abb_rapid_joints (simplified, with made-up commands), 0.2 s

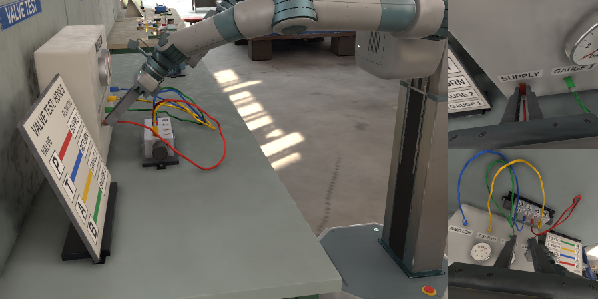R joints 104 23 -100 111 -124 69 81, 695 14 247, 67 22 -70, -31 95 0, 36. L joints 98 18 -119 65 -115 43 -112, 927 153 129, 70 1 -71, 1 -100 0, 15. Torso joints 680. Base. Camera 806 1399 526, -14 -92 -38, -99 16 -2
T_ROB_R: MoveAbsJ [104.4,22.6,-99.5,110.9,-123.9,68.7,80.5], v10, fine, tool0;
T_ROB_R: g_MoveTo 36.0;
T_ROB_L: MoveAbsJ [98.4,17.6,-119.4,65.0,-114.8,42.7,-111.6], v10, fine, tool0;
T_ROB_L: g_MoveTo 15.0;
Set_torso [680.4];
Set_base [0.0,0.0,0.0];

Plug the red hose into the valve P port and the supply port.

T_ROB_R: MoveAbsJ [104.1,22.6,-99.7,110.1,-123.8,68.2,80.0], v20, fine, tool0;
T_ROB_L: MoveAbsJ [96.2,15.4,-118.9,58.3,-114.8,39.6,-114.2], v150, fine, tool0;
T_ROB_L: g_MoveTo 0.0;
Set_base [-0.5,0.0,0.0];
